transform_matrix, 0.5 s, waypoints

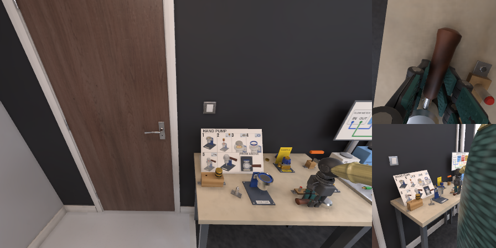R 739 -512 822, 0 0 -100, 98 22 0, 24. Base. Camera 140 20 1482, 88 21 -42, 23 -97 0
matrix: -0.218 0.976 0.003 0.739 0.976 0.218 -0.003 -0.512 -0.004 0.002 -1.000 0.822; gripper: 0.024
base: 0.000 0.000 0.000

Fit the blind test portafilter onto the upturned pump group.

matrix: -0.455 0.891 0.004 0.739 0.891 0.455 0.002 -0.509 0.000 0.005 -1.000 0.885; gripper: 0.000
base: 0.000 0.000 -0.001
